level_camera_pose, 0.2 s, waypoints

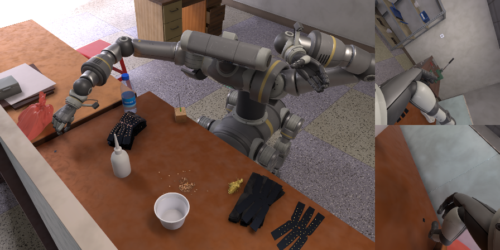R -500 846 928, -37 89 -27, -20 -36 -91, 9, tips 14 24 91, 14 56 91, 5 36 63, -8 34 56, -18 33 50. L 336 466 751, -39 -13 -91, -86 -30 41, 81, tips 13 10 103, 18 -89 104, 3 -89 105, -11 -90 102, -24 -88 86. Camera 1687, 0 65 76, 100 0 0
R375712482463589473480464409009t500500500i500500500m500500500r500500500l500500500 L584617438461487409414470541081t500500500i500500500m500500500r500500500l500500500

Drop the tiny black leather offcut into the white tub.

R374713481461589476485468406010i499500500l500501500
